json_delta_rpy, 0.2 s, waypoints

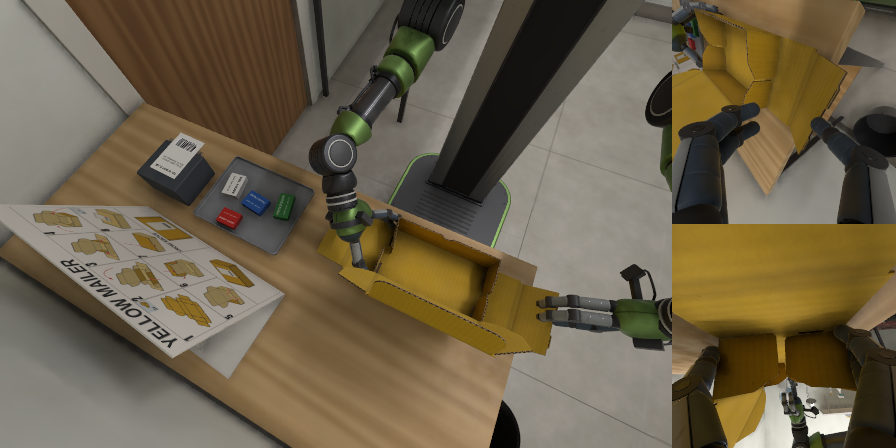R 537 -115 24, -5 67 -74, -100 -6 1, 126, tips 0 -80 142, 12 62 147, -12 72 146. L 527 211 76, 20 -66 -72, -20 69 -69, 56, tips 0 39 146, 12 -34 146, -12 -34 146. Base. Camera 772 -70 670, -34 -24 -91, -49 87 -5

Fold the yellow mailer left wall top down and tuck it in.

{"right": {"position": {"x": -0.5, "y": 4.8, "z": -1.0}, "rotation": {"roll": 0.3, "pitch": -0.7, "yaw": -0.4}, "grip": 0.91, "thumb": {"thumb_x": 0.0, "thumb_y": 31.3, "thumb_z": 8.2}, "index": {"index_x": 0.0, "index_y": -43.0, "index_z": -2.0}, "middle": {"middle_x": 0.0, "middle_y": -20.9, "middle_z": 5.7}}, "left": {"position": {"x": -1.1, "y": -7.2, "z": 0.4}, "rotation": {"roll": -1.0, "pitch": 0.0, "yaw": 0.4}, "grip": 0.41, "thumb": {"thumb_x": 0.0, "thumb_y": -3.5, "thumb_z": 0.1}, "index": {"index_x": 0.0, "index_y": 1.0, "index_z": 0.0}, "middle": {"middle_x": 0.0, "middle_y": 1.0, "middle_z": 0.0}}, "base": {"forward": -0.3, "left": -0.2, "turn_left": 0.0}}
